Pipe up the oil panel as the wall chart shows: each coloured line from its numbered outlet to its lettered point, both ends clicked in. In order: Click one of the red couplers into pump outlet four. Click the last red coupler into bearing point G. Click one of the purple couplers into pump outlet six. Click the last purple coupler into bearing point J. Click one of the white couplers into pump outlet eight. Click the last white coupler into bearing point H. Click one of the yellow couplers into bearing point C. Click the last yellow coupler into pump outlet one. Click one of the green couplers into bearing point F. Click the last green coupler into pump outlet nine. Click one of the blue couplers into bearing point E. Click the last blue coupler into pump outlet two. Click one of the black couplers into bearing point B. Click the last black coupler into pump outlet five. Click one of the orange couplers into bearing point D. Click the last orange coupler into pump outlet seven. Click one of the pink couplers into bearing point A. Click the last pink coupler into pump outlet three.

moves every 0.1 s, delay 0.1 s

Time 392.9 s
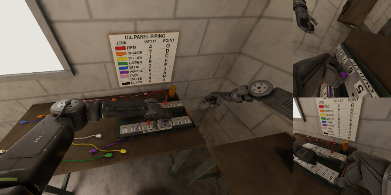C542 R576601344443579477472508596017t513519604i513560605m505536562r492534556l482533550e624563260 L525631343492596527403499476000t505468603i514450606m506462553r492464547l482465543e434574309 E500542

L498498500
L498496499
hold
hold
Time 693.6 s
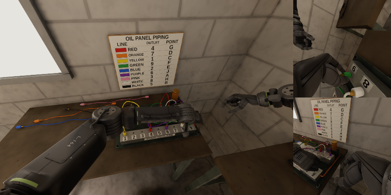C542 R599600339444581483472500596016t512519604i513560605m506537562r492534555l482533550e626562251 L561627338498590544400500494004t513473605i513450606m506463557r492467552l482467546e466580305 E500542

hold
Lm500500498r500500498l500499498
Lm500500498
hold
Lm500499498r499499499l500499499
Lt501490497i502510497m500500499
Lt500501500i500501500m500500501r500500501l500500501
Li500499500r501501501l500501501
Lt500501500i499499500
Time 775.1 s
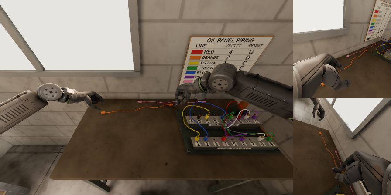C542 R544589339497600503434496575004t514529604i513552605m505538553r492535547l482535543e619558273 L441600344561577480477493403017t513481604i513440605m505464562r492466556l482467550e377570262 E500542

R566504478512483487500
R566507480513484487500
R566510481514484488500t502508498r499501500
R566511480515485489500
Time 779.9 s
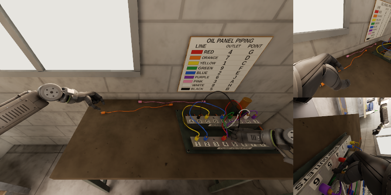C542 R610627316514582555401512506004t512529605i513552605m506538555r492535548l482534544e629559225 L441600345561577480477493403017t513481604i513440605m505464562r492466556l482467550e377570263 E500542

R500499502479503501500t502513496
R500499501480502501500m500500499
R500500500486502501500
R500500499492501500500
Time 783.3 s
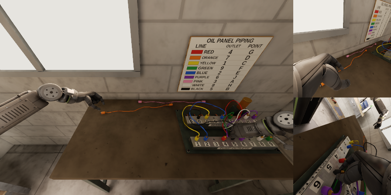C542 R610627317514595527401513506004t512529605i513552605m506538553r492536547l482535543e629559236 L441600344561577480477493403017t513481604i513440605m505464562r492466556l482467550e377570263 E500542

hold
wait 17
R502501497500500504500t502515495i503485495
R503501496500500507500t503520492i504480492
R503501496500500507500t503521491i504479491
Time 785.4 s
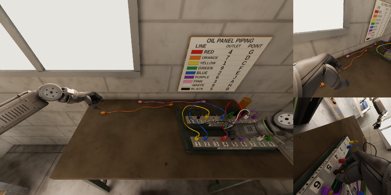C542 R610627316512595527401511506003t512529604i514552605m506538553r492536547l482535543e629559236 L441600344561577480477493403017t513481604i513440605m505464562r492466556l482467550e377570263 E500542

R502502497
R501503499
R502505500
R502506500
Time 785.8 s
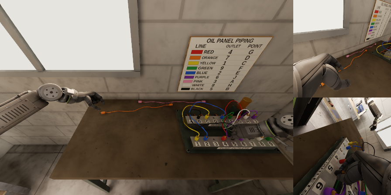C542 R610628316507596527400506506003t509529604i513551605m506538553r492536547l482535543e629559236 L441600345561577480477493403017t513481604i513440605m505464562r492466556l482467550e377570263 E500542

R502506499
R502506499
hold
hold
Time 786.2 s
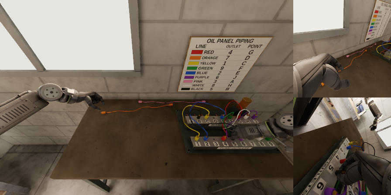C542 R611629316507596528400506506003t509529604i513551605m506538553r492536547l482535543e630559237 L441600345561577480477493403017t513481604i513440605m505464562r492466556l482467550e377570263 E500542

R502504500
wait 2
R502505501t506526488i505475488
R502507501t506528488i505474488
R502508501i505474487
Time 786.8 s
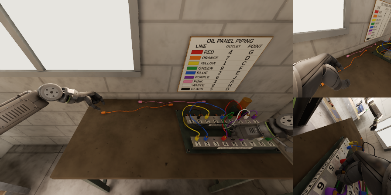C542 R611629316507596528400505506003t509529604i513551605m506538553r492536547l482535543e630559237 L441600345561577480477493403017t513481604i513440605m505464562r492466556l482467550e377570263 E500542

hold
R503508500
hold
hold
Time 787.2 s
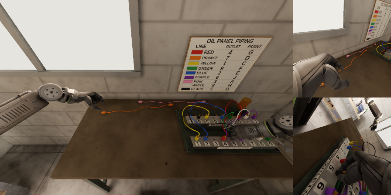C542 R611629316507596528400505506002t507529604i514550605m506538553r492536547l482535543e630559237 L441600345561577480477494403017t513481604i513440605m505464562r492466556l482467550e377570264 E500542

hold
R504509501t510536480i507467480
R504511501t510537478i507466478
R505513501
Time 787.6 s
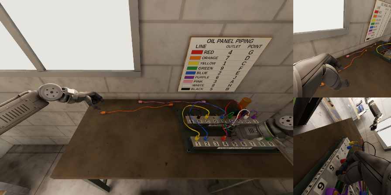C542 R611630316507596528400505506002t506529604i514550604m506538553r492536547l482535543e630559238 L442600345561577480477494403017t513481604i513440605m505464562r492466556l482467550e378570264 E500542

R506514501t512537478i507466478
R507514501
hold
hold
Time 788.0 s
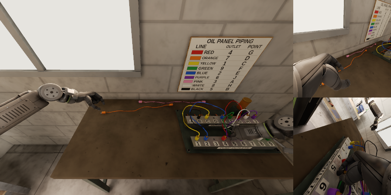C542 R611631316506596528400505506000t503532602i514550604m506538553r492536547l482535543e630559239 L442600345561577481477494403017t513481604i513440605m505464562r492466556l482467550e378570264 E500542

hold
hold
R504505501
R502500500
R501497500
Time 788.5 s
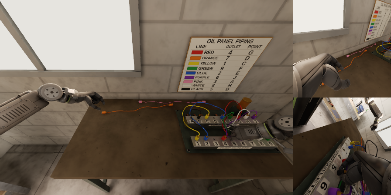C542 R612631316506596528400505506000t502532602i514551604m506538553r492536547l482535543e630559239 L442600345561577481477494403017t513481604i513440605m505464562r492466556l482467550e378570264 E500542

R500495499
hold
R500496499
hold
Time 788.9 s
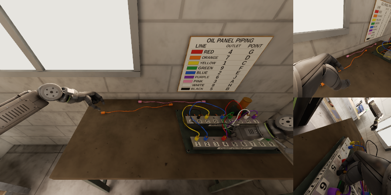C542 R610630315507596527400505506000t503532602i515550605m506538553r492536547l482535543e629559236 L441600345561577480477493403017t513481604i513440605m505464562r492466556l482467550e377570263 E500542

hold
R500496499t514534480i506465478 L509500511501497500500
R500494499t512527487i504472485m500499502r500499501l500499501 L520501525502493500500
R500486499t510507498i500491496m500500505r500498503l501498502 L533501541503491500500
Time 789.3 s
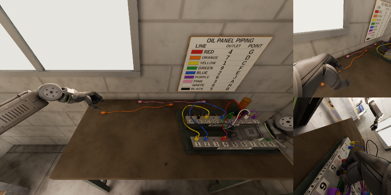C542 R610630315507596527400505506000t503532602i515550605m506538553r492536547l482535543e629559236 L443600346561577482479494403017t513481604i513440605m505464562r492466556l482467550e378571266 E500542

R499476498500501500500t509490502i498507500m500499508r500497505l501497505 L541501552503490500500
R497461498499503500500t509488502i498510501m499500506r500499507l500499506 L547500559503489499500
R495451499497506500500t503486501i498512501m500500502r500500505 L549500562503488497500
R490443504494512501500t501493501i500505501m500500502 L549501562502486495500
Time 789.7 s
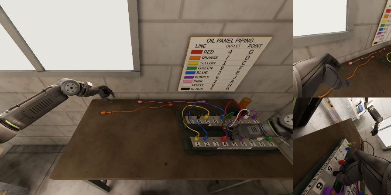C542 R610622314507596526400506507012t513523604i513557605m505537560r492533554l482533549e629558233 L456601364563577490489496401017t513481604i513440605m505464562r492466556l482467550e390576283 E500542

R485441510491518502500t500498500 L546504558502485493500
R479451519489524504500i500499500 L536513545502486494500e539509530
R475467526487528506500 L525521530502488495500
R473485532487530508500 L512519515502492497500
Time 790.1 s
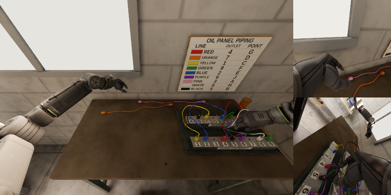C542 R605605318509599514404505528017t513518605i513560606m505537562r492534555l482533550e629557236 L470603383569573501504498400017t513481604i513440605m505464562r492466556l482467550e403579294 E500542

R473498535487531509500 L505511506
R474505535487532510500
R475507534487532511500
R477504532487531513500
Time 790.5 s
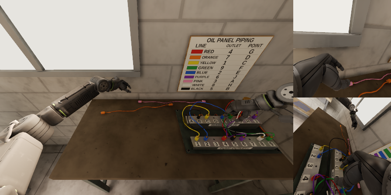C543 R596603329501600496419503559017t513518604i513560605m505537562r492534555l482533550e628557247 L473606385570571506510499400017t513481604i513440605m505464562r492466556l482467550e405581295 E500542

R479500528487530515500e494497528 Le501499501
R484490522487528517500
R488481516487526519500
R493478509487525521500
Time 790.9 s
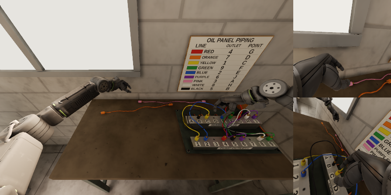C543 R590603337483597485440502580017t513518604i513560605m505537562r492534555l482533550e627556253 L473607385570571506510499400017t513481604i513440605m505464562r492466556l482467550e405580294 E500542

R497481504488523522500
R500494500491522521500
R501506499493520518500
R500510498496514512500
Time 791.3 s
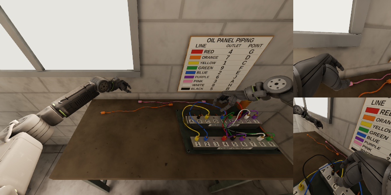C543 R587597340455587480464503593017t513518604i513560605m505537562r492534555l482533550e627556254 L473606385570571506510499400017t513481604i513440605m505464562r492466556l482467550e405580294 E500542

hold
R499502499 L499500499
hold
hold
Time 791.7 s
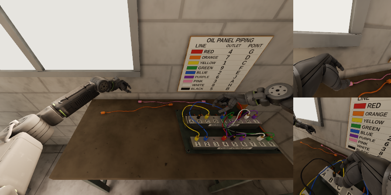C543 R587600340444581483475503597017t513518604i513560605m505537562r492534555l482533550e627557251 L473607385570571506510499400017t513481604i513440605m505464562r492466556l482467550e405580295 E500542

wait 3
R498499498 L498499499
hold
hold
L498499498
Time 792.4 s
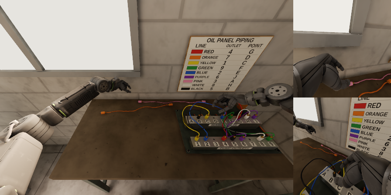C543 R587600340444581483475503597017t513518604i513560605m505537562r492534555l482533550e627557251 L472607386570571506510499400017t513481604i513440605m505464562r492466556l482467550e405580294 E500542

hold
hold
hold
B500497500
B500489500
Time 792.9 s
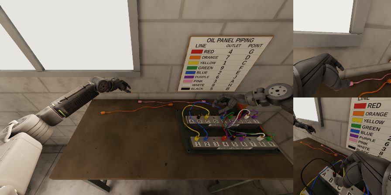C543 R587600340444581483475503597017t513518604i513560605m505537562r492534555l482533550e628557251 L472607385570571506510499400017t513481604i513440605m505464562r492466556l482467550e405580294 E500542

B500477500
B500466500
L506499499 B500456500
B500448500
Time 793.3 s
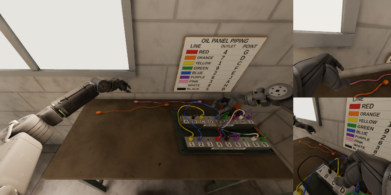C543 R588600340444581483475503597017t513518604i513560605m505537562r492534555l482533550e628557251 L473607385570571506510499400017t513481604i513440605m505464562r492466556l482467550e406580294 E500542

B500442500
B500440500
B500440500
B499443500
